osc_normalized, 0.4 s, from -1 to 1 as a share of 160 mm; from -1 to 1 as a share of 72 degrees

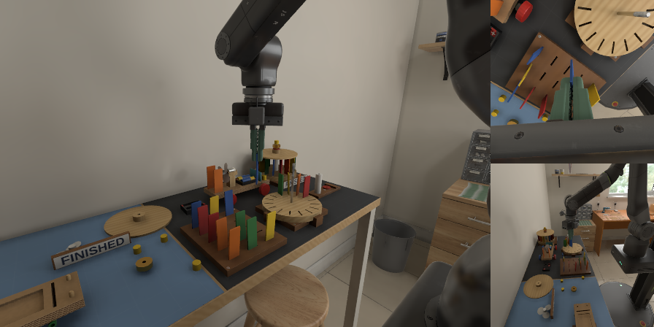R 510 -33 976, 0 0 -100, -73 -68 0, 2. Base. Camera 93 339 1117, 75 -60 -28, -63 -78 0

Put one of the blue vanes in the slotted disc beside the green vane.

[0.216, -0.525, -0.089, 0.001, 0.000, 0.512, 1.00, 0.000, 0.000, 0.000]
